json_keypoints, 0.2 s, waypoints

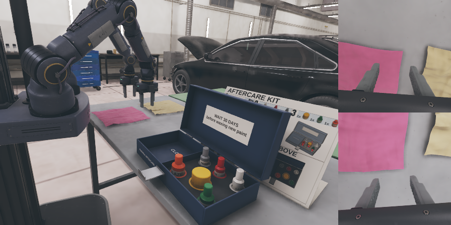R 474 67 89, 0 0 -100, 96 28 0, 55. L 427 303 87, 0 0 -100, 95 30 0, 55. Base. Camera 180 -953 403, 37 87 -32, 93 -37 4
{"right": {"points": [474.6, 67.2, 209.4, 438.4, 56.4, 89.5, 510.3, 77.4, 89.3]}, "left": {"points": [427.0, 302.4, 207.0, 462.5, 313.8, 87.0, 391.5, 291.3, 87.0]}, "base": [0.0, 0.0, 0.000]}

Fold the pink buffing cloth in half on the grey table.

{"right": {"points": [475.6, 81.0, 208.0, 438.8, 70.9, 88.2, 511.3, 89.8, 87.8]}, "left": {"points": [427.1, 302.2, 207.0, 462.6, 313.7, 87.0, 391.5, 291.2, 87.0]}}
